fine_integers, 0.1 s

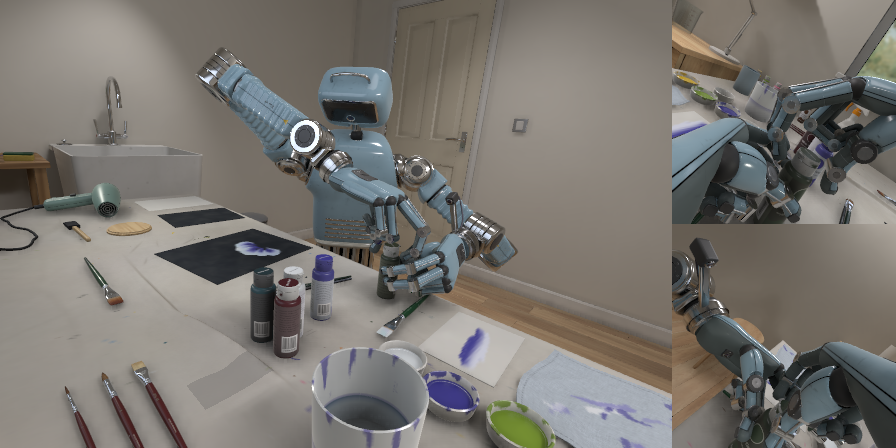R 622 44 93, 5 7 -100, 59 80 8, 46, tips 16 58 127, 26 121 127, 6 121 127, -9 63 72, -21 61 62. L 621 49 51, -20 -92 -34, -98 21 0, 27, tips 16 -69 126, 26 -113 127, 6 -113 127, -9 -62 64, -21 -61 56. Camera 1194 -71 293, -96 3 -27, 1 100 7
62151,4405,9315,9671,29627,1222,4607,1596,5815,12740,2560,12061,12733,647,12083,12688,-935,6282,7150,-2062,6110,6213,62106,4924,5141,12720,-15785,8926,2715,1609,-6941,12610,2620,-11274,12734,632,-11339,12700,-917,-6196,6396,-2057,-6140,5587

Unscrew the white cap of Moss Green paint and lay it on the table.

62456,4477,9484,10593,29281,1194,4599,1577,5759,12705,2567,12064,12738,649,12140,12748,-949,6298,7146,-1994,6108,6223,62102,4927,5090,12715,-15775,8917,1233,1727,-8703,12179,2454,-9895,12445,582,-9957,12390,-961,-6205,6052,-2061,-6138,5338
